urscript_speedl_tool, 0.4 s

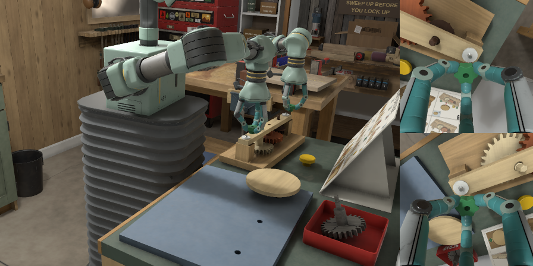R 181 422 1183, 1 100 0, 100 -1 6, 22, tips 0 -18 145, 17 10 145, -17 10 145. L 355 422 1436, 0 100 0, -33 0 94, 22, tips 0 18 145, 17 -10 145, -17 -10 146. Base. Camera 565, 1 35 94, 100 -4 0

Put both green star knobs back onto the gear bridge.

speedl(in_tool([0.011, -0.014, 0.007, 0.01, 0.00, -0.22]), a=5) # right
rq_move(242) # right
set_thumb([0.000, 0.000, 0.000]) # right
set_index([0.000, 0.000, 0.000]) # right
set_middle([0.000, 0.000, 0.000]) # right
speedl(in_tool([0.007, 0.013, 0.008, 0.01, 0.00, -0.18]), a=5) # left
rq_move(241) # left
set_thumb([0.000, 0.000, 0.000]) # left
set_index([0.000, 0.000, 0.000]) # left
set_middle([0.000, 0.000, 0.000]) # left
set_base([0.000, 0.000, 0.000])
